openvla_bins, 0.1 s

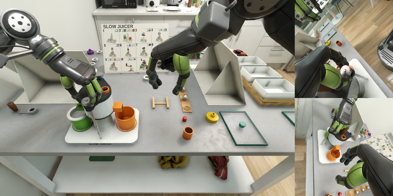R 45 -29 347, 1 75 66, -82 -37 43, 35, tips 15 22 125, 24 72 126, 7 72 125, -10 40 66, -22 39 60. L -184 7 439, 0 75 66, -99 -10 12, 23, tips 15 -27 124, 24 -65 126, 6 -65 125, -10 -42 58, -22 -41 52. Base. Head 0 41. Camera 1337, 0 -75 -66

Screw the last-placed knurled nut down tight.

128 128 128 128 128 128 93 128 128 128 128 128 128 128 128 128 128 128 128 128 128 128 128 128 128 128 127 128 20 128 131 129 128 126 129 128 128 128 128 128 128 128 128 128 128 128 128 128 128
